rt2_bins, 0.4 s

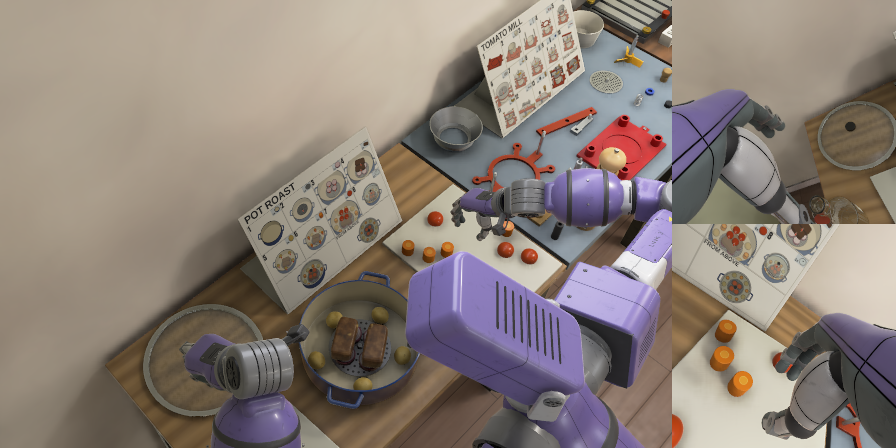R 408 -408 857, 0 1 -100, 98 -20 0, 44, tips 15 17 124, 23 76 125, 7 76 125, -10 40 66. L 498 274 1168, 0 0 -100, -100 0 0, 96, tips 15 12 123, 23 -106 124, 6 -106 125, -10 -40 67. Base. Camera 86 533 2196, 35 -47 -81, -81 -59 -1

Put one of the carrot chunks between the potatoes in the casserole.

0 98 62 125 128 129 102 139 128 128 128 128 128 128 128 128 128 128 128 128 128 128 128 128 128 128 0 128 128 128 128 128 128 128 128 128 128 128 128 128 128 128
